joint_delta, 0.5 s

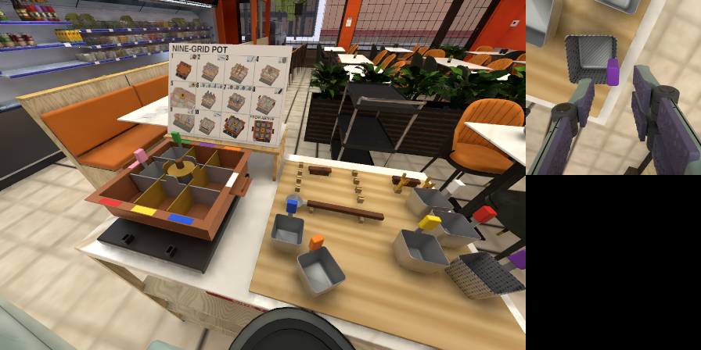R joints 97 112 -67 86 -67 112 -31, 546 -371 1075, 0 0 -100, 49 -87 0, 36. Torso joints 605. Base. Camera 235 31 1343, 71 27 -65, 36 -93 0

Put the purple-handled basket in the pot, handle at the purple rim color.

R518459475561475459523500 B500500500
